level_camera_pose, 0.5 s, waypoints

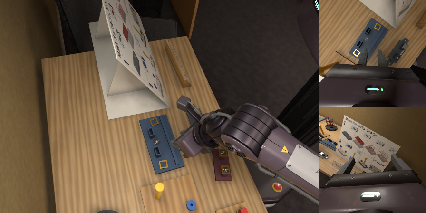R 89 438 791, -76 41 -50, -64 -36 67, 110. L 101 673 320, -32 90 30, 69 0 72, 28. Base. Camera 1607, 6 85 53, 100 -7 0
R522609448424541450436464567110 L525668330468590530569500572028 B500500500

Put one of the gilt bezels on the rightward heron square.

L517671321494597522597500524028
